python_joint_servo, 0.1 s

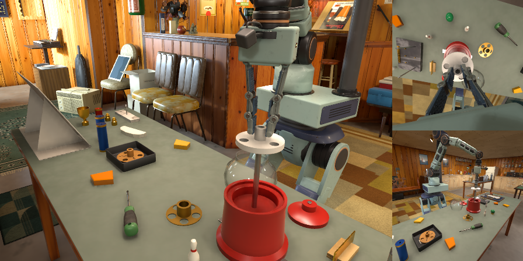R joints -21 26 17 93 -8 62 7, 458 278 290, 0 0 -100, 54 -84 1, 23. Torso joints 379. Base. Camera 864 665 486, -51 -78 -36, -84 55 0
arm.servo_j([-0.361, 0.455, 0.290, 1.618, -0.148, 1.088, 0.123])
arm.gripper.move(0.023)
torso.move(0.379)
base.move(0.000, 0.000, 0.000)

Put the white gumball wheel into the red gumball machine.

arm.servo_j([-0.363, 0.469, 0.287, 1.635, -0.153, 1.057, 0.127])
arm.gripper.move(0.000)
